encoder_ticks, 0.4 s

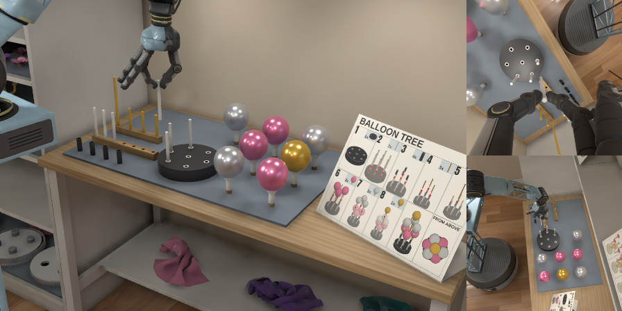R joints 28 37 43 111 -27 48 -122, 647 66 299, -8 6 -99, -87 49 10, 3, tips 0 -15 175, 30 107 171, 0 12 177, -30 107 171. Torso joints 610. Camera -535 -1323 910, 67 61 -43, 68 -74 0
2369,2469,2534,3309,1736,2594,665,3,0,-15,175,30,107,171,0,12,177,-30,107,171,610

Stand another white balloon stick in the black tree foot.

2453,2481,2518,3311,1720,2590,580,0,0,4,165,30,108,170,0,-19,160,-30,108,170,610
